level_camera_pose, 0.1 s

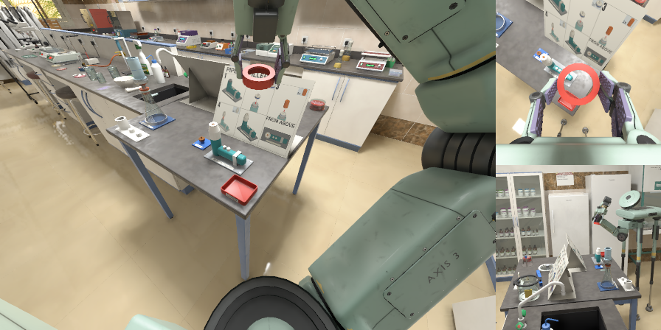R 24 90 392, 0 83 56, 100 0 0, 69. Base. Camera 447, 0 68 73, 100 0 0
R506523348500583556600500500069 B500500500

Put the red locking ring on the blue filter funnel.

R506523348500583556600500499058 B503512500
